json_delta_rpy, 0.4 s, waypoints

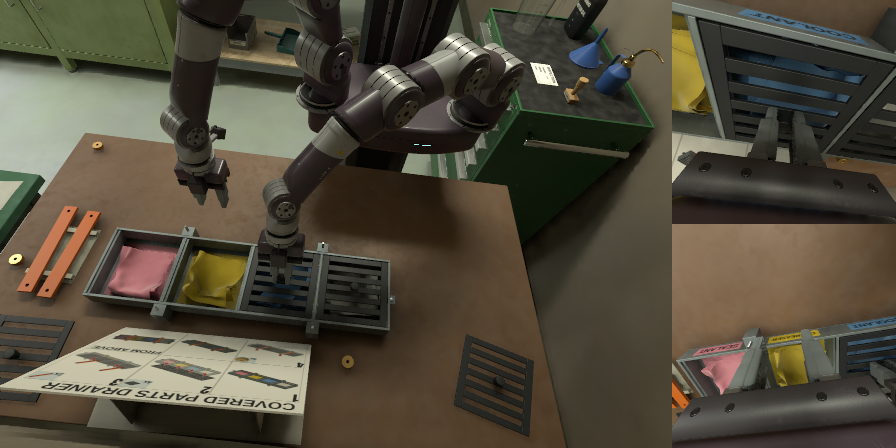R 327 -413 146, 0 0 -100, 1 100 0, 42. L 466 -232 65, 31 0 -95, 0 100 0, 19. Base. Camera 774 -138 812, -53 2 -85, -9 99 8

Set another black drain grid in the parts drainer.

{"right": {"position": {"x": 0.2, "y": -0.2, "z": -0.1}}, "left": {"position": {"x": 0.1, "y": -0.1, "z": -0.2}, "rotation": {"roll": 0.1, "pitch": 0.1, "yaw": 0.0}, "grip": 0.40}, "base": {"forward": 0.1, "left": 0.1, "turn_left": 0.0}}
